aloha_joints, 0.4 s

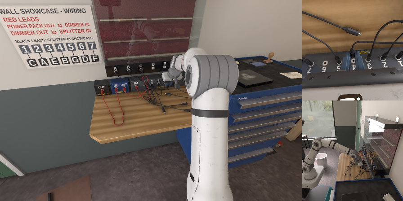R joints 7 28 84 13 37 -22, 752 -50 50, 53 7 -84, -13 99 0, 11. Torso joints 283. Base. Camera 11 140 480, 80 -9 -59, -11 -99 0
[0.115, 0.483, 1.466, 0.220, 0.654, -0.379, 0.10, 0.283, 0.000, 0.000, 0.000]

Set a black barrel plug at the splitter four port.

[0.109, 0.501, 1.442, 0.221, 0.633, -0.377, 0.00, 0.283, 0.000, 0.000, 0.000]
